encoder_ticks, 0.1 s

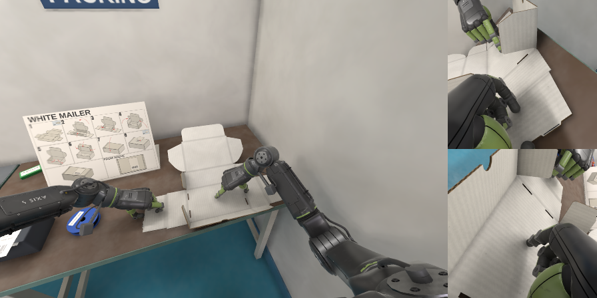R joints 25 24 -12 96 60 -91 -66, 478 -181 863, 19 -3 -98, 10 99 -1, 71, tips 16 -11 122, 15 107 123, 6 44 74, -10 40 66, -22 39 60. L joints 88 37 -123 78 -23 39 80, 492 119 851, 8 -18 -98, 9 98 -18, 24, tips 17 -19 107, 17 -72 108, 7 -44 74, -10 -40 66, -21 -40 59. Torso joints 446. Base. Head -18 40. Camera 99 -23 1426, 73 -24 -64, -31 -95 0
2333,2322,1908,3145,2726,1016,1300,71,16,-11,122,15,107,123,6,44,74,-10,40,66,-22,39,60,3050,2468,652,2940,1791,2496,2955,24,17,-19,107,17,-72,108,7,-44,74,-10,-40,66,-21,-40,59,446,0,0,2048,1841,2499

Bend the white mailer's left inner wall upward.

2333,2319,1879,3128,2687,1015,1303,56,18,-7,123,20,92,127,6,44,74,-10,40,67,-21,39,60,3047,2459,656,2935,1795,2499,2955,9,16,-29,104,17,-72,108,7,-44,74,-10,-40,66,-21,-40,59,446,0,0,2048,1841,2499
